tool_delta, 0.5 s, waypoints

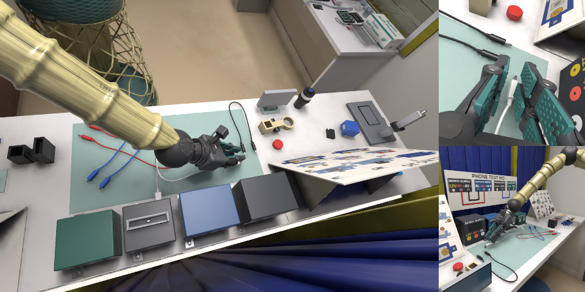R 160 570 261, 76 61 25, 35 -5 -94, 18. Base. Camera 1426, 18 88 45, 98 -20 0

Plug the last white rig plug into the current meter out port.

R496481504486522478500 B500500501
